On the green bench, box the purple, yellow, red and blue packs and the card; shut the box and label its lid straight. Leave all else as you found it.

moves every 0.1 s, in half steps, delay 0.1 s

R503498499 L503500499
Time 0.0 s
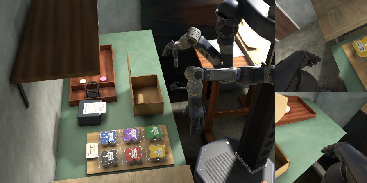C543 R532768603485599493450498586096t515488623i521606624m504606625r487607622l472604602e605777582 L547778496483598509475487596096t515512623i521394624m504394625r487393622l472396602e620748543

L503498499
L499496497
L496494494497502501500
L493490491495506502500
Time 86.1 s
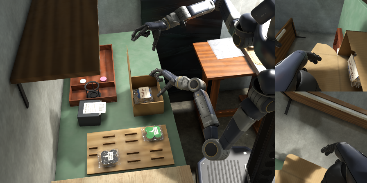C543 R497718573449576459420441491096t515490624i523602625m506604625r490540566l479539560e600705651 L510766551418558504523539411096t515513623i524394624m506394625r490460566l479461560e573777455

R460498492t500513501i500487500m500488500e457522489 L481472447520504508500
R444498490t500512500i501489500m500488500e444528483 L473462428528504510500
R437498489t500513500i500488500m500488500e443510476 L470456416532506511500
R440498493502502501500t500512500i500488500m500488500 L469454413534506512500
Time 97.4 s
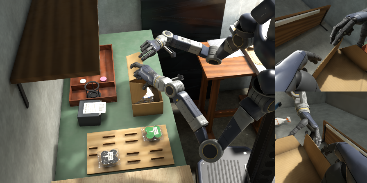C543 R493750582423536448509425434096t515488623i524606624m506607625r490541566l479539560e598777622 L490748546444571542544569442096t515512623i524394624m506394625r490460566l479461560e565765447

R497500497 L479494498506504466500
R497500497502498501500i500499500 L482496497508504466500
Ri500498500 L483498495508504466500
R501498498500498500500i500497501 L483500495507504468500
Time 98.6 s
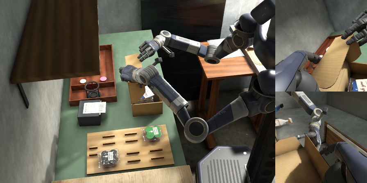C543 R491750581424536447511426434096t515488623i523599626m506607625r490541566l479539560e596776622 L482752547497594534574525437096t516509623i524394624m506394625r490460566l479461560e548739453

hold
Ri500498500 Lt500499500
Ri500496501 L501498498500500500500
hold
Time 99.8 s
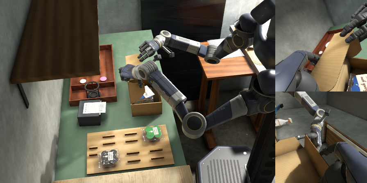C543 R491750581424536447511426434096t515484620i523596627m506607625r490541566l479539560e596776622 L482753547497596528574521436096t515509623i524394624m506394625r490460566l479461560e546735456

Lt501499500
Lt501498501
hold
Ri501499500
Lt501499500
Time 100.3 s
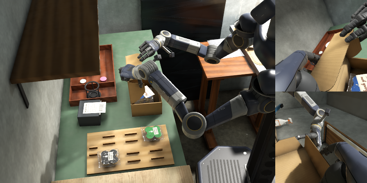C543 R491750581424536447511426434096t515483620i523599626m506607625r490541566l479539560e596776622 L482753547497596528574521436096t516509623i524394624m506394625r490460566l479461560e546735456

Ri501498501
L503498499
Ri500498501
Ri500499500
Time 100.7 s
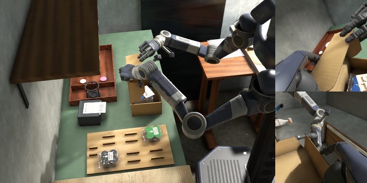C543 R491750581424536447511426434096t515483620i523598627m506607625r490541566l479539560e596776622 L482753547497596528574521436096t516508623i524394624m506394625r490460566l479461560e546735456

hold
Ri500500499
Ri500501500
Ri500499500
Rt499501500i500499500
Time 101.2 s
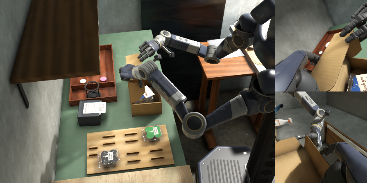C543 R491750581424536447511426434096t515483620i523598626m506607625r490541566l479539560e596776622 L482753547497596528574521436096t516509623i524394624m506394625r490460566l479461560e546735456

Lt500499500
hold
Rt500501500
Ri500498501
hold
Ri500497501
hold
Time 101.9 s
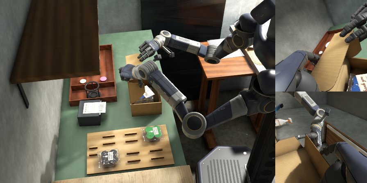C543 R491750581424536447511426434096t514483619i523598626m506607625r490541566l479539560e596776622 L482753547497596528574521436096t515509623i524394624m506394625r490460566l479461560e546735456

hold
hold
Ri500499500
hold
Ri501500500
Lt501499500
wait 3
Ri499500500
Rt501500501
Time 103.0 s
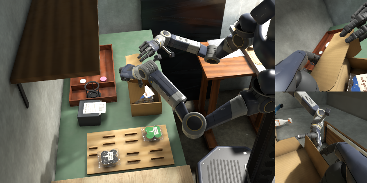C543 R491750581424536447511426434096t514483619i524598626m506607625r490541566l479539560e596776622 L482753547497596528574521436096t515508622i524394624m506394625r490460566l479461560e546735456

hold
Rt501500500
hold
Ri501500500
Lt502500500
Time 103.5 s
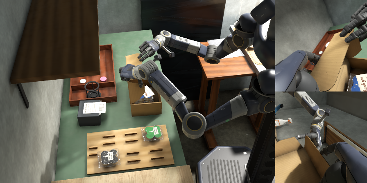C543 R491750581424536447511426434096t515483619i523598626m506607625r490541566l479539560e596776622 L482753547497596528574521436096t515508622i524394624m506394625r490460566l479461560e546735456

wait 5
Lt500499500
hold
hold
hold
hold
Rt500501500
hold
hold
hold
hold
Rt499500501
hold
hold
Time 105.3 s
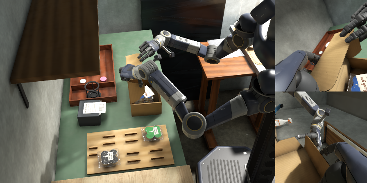C543 R491750581424536447511426434096t515483620i523599626m506607625r490541566l479539560e596776622 L482753547497596528574521436096t516508622i524394624m506394625r490460566l479461560e546735456

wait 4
Rt501501500
hold
hold
Ri500499500
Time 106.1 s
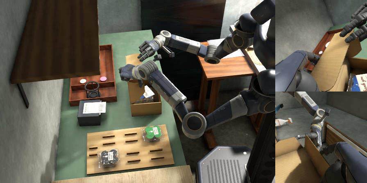C543 R491750581424536447511426434096t515483620i523599626m506607625r490541566l479539560e596776622 L482753547497596528574521436096t516508622i524394624m506394625r490460566l479461560e546735456

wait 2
Ri500498500
Ri500498501
Ri500499500
hold
Ri500499500
Ri500497501
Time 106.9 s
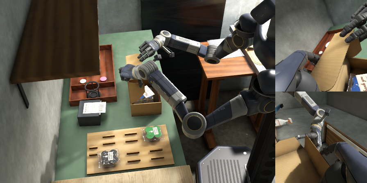C543 R491750581424536447511426434096t515483620i523598626m506607625r490541566l479539560e596776622 L482753547497596528574521436096t516508622i524394624m506394625r490460566l479461560e546735456

Ri500496501
R509502499501500503500i500497501 L508502501502512505500
R517508501501498507500 L516506504506524511500
R523512501502494510500i500499500 L524510506507530514500e511528489
R526514500502492510500i500500499 L530516506507532514500e513530490
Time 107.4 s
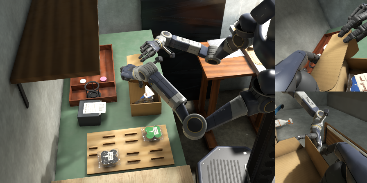C543 R493751581423535446513426434096t515483620i523596627m506607625r490541566l479539560e598777622 L483753547496595530567525430096t516508622i523394624m506394625r490460566l479461560e547738455

R529518503502488510500i500501500 L534524506509530515500
R531522504504486512500i500499501 L535526504513526516500i501501501
R533524503505484513500i500503500 L534528501515524517500
R534528501506484511500i501507498 L532530496516520518500
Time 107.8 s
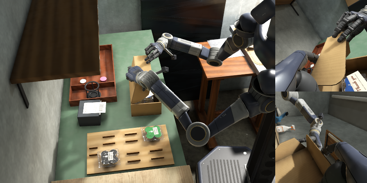C543 R500755582425529440526430434096t515483620i523596627m506607625r490541566l479539560e600779620 L490758549491591539545539420096t516508622i523393624m506394625r490460566l479461560e552750451

R532530502508484512500i501508498r499499500 L528532494516518520500t499500501i501502501
R529530503508484512500i501506498 L526532496516518520500t499500500
R524522510507486509500i500503499 L525530497507520520500i501500500
R519510521505492504500e499488517 L525528497496522520500i500501500
